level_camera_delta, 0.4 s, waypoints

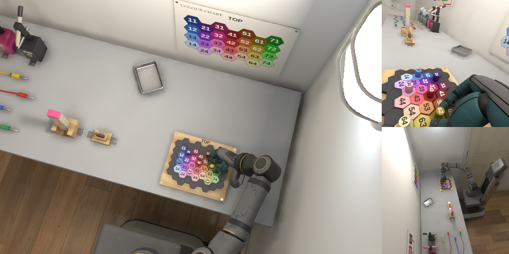R 68 1314 289, -45 86 -24, -48 -1 88, 10, tips 13 24 104, 13 55 106, 6 37 56. Base. Camera 2144, 0 95 30, 100 0 0

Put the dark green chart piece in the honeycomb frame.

R500492500499499500506t500496500i500505500m500499505 B500500500
